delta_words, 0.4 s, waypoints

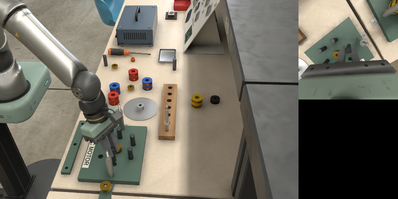R -138 701 619, 21 97 -15, -58 0 -81, 15. Camera 782, -3 64 77, 100 4 0

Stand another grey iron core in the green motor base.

R left 1 down 9 tipaway 0 close 15
